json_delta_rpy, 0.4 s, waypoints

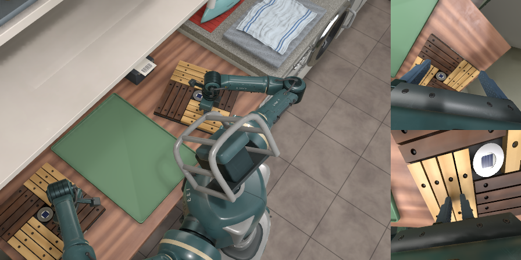R 243 -427 893, 1 0 -100, 6 -100 0, 20. L 433 234 1057, 0 1 -100, -22 97 1, 110. Base. Camera -28 534 2399, 16 -49 -86, -91 -41 6

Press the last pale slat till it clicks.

{"right": {"position": {"x": -0.1, "y": 0.0, "z": -3.5}, "rotation": {"roll": 0.2, "pitch": 0.0, "yaw": -0.6}, "grip": 0.12}, "left": {"position": {"x": -0.1, "y": 0.4, "z": -0.2}, "rotation": {"roll": -0.1, "pitch": -0.3, "yaw": 0.8}}, "base": {"forward": 0.0, "left": 0.1, "turn_left": 0.0}}
